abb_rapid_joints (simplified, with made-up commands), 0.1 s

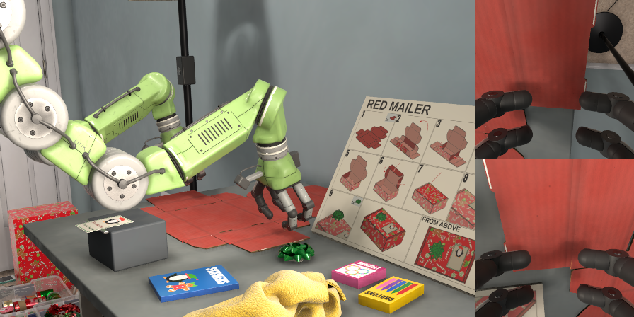R joints 5 18 16 81 54 -127 -47, 610 -200 793, 25 14 -96, -3 99 14, 40, tips 18 -28 131, 18 28 130, -18 28 130, -18 -28 130. L joints 9 19 18 77 55 -126 -53, 613 239 793, 24 -14 -96, 4 99 -13, 39, tips 18 28 130, 18 -27 130, -18 -28 130, -18 28 130. Torso joints 630. Base. Camera -95 -1250 1169, 49 85 -19, 86 -50 -5
T_ROB_R: MoveAbsJ [4.5,18.4,15.6,81.3,54.1,-126.6,-47.4], v10, fine, tool0;
T_ROB_R: g_MoveTo 39.7;
T_ROB_R: Set_thumb [18.4,-27.8,130.5];
T_ROB_R: Set_index [18.4,27.9,130.3];
T_ROB_R: Set_middle [-18.4,27.9,130.3];
T_ROB_R: Set_ring [-18.4,-28.0,130.3];
T_ROB_L: MoveAbsJ [9.1,18.9,17.7,77.4,54.6,-125.9,-53.0], v10, fine, tool0;
T_ROB_L: g_MoveTo 39.4;
T_ROB_L: Set_thumb [18.4,28.1,130.5];
T_ROB_L: Set_index [18.4,-27.4,130.4];
T_ROB_L: Set_middle [-18.4,-28.0,130.4];
T_ROB_L: Set_ring [-18.4,27.9,130.4];
Set_torso [630.1];
Set_base [0.0,0.0,0.0];

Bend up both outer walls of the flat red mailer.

T_ROB_R: MoveAbsJ [8.3,17.8,15.3,80.3,55.6,-127.9,-50.0], v300, fine, tool0;
T_ROB_R: g_MoveTo 40.0;
T_ROB_R: Set_thumb [18.4,-27.5,129.7];
T_ROB_R: Set_index [18.4,28.1,130.4];
T_ROB_R: Set_middle [-18.4,28.1,130.4];
T_ROB_R: Set_ring [-18.4,-28.2,130.4];
T_ROB_L: MoveAbsJ [11.6,18.3,17.2,76.6,55.1,-126.8,-54.9], v200, fine, tool0;
T_ROB_L: g_MoveTo 39.5;
T_ROB_L: Set_index [18.4,-27.6,130.4];
T_ROB_L: Set_middle [-18.4,-28.2,130.5];
T_ROB_L: Set_ring [-18.4,28.2,130.5];
